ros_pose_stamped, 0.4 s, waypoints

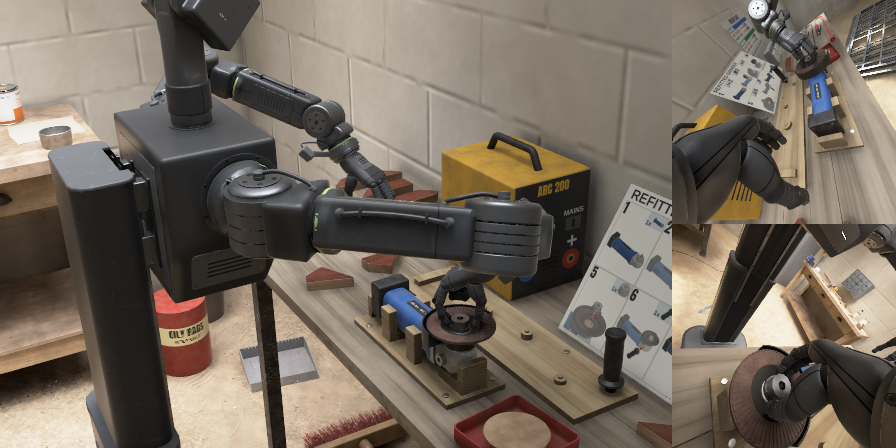R 420 -163 120, 0 0 -100, -65 76 0, 35, tips 12 15 105, 20 63 105, 6 63 105, -8 34 55, -18 33 50. L 437 192 180, 0 0 -100, -50 87 0, 62, tips 13 -2 104, 17 -76 105, 3 -77 105, -10 -77 102, -23 -76 91. Base. Camera -284 -1181 856, 39 82 -41, 89 -45 -5
right_pose: {position: {x: 0.4197, y: -0.1628, z: 0.1197}, orientation: {x: -0.344, y: 0.939, z: 0.001, w: 0.003}}
right_gripper: {position: 0.0353}
right_thumb: {thumb_x: 0.0121, thumb_y: 0.0151, thumb_z: 0.1048}
right_index: {index_x: 0.0202, index_y: 0.0628, index_z: 0.1054}
right_middle: {middle_x: 0.0057, middle_y: 0.0634, middle_z: 0.1052}
right_ring: {ring_x: -0.0080, ring_y: 0.0337, ring_z: 0.0551}
right_little: {little_x: -0.0179, little_y: 0.0327, little_z: 0.0498}
left_pose: {position: {x: 0.4368, y: 0.1916, z: 0.1799}, orientation: {x: 0.258, y: -0.966, z: 0.001, w: 0.000}}
left_gripper: {position: 0.0619}
left_thumb: {thumb_x: 0.0126, thumb_y: -0.0022, thumb_z: 0.1045}
left_index: {index_x: 0.0172, index_y: -0.0763, index_z: 0.1051}
left_middle: {middle_x: 0.0030, middle_y: -0.0772, middle_z: 0.1048}
left_ring: {ring_x: -0.0104, ring_y: -0.0769, ring_z: 0.1021}
left_little: {little_x: -0.0230, little_y: -0.0763, little_z: 0.0912}
base: {forward: 0.0000, left: 0.0000, turn_left: 0.000}

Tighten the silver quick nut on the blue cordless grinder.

right_pose: {position: {x: 0.4200, y: -0.1610, z: 0.1194}, orientation: {x: -0.348, y: 0.938, z: -0.003, w: 0.001}}
right_gripper: {position: 0.0226}
right_thumb: {thumb_x: 0.0121, thumb_y: 0.0211, thumb_z: 0.1048}
right_index: {index_x: 0.0202, index_y: 0.0578, index_z: 0.1054}
right_middle: {middle_x: 0.0057, middle_y: 0.0534, middle_z: 0.1052}
right_ring: {ring_x: -0.0080, ring_y: 0.0337, ring_z: 0.0553}
right_little: {little_x: -0.0173, little_y: 0.0329, little_z: 0.0490}
left_pose: {position: {x: 0.4368, y: 0.1918, z: 0.1798}, orientation: {x: 0.259, y: -0.966, z: 0.001, w: 0.000}}
left_gripper: {position: 0.0621}
left_thumb: {thumb_x: 0.0126, thumb_y: -0.0021, thumb_z: 0.1045}
left_index: {index_x: 0.0172, index_y: -0.0764, index_z: 0.1051}
left_ring: {ring_x: -0.0104, ring_y: -0.0771, ring_z: 0.1020}
left_little: {little_x: -0.0234, little_y: -0.0782, little_z: 0.0905}
base: {forward: -0.0001, left: -0.0001, turn_left: 0.000}
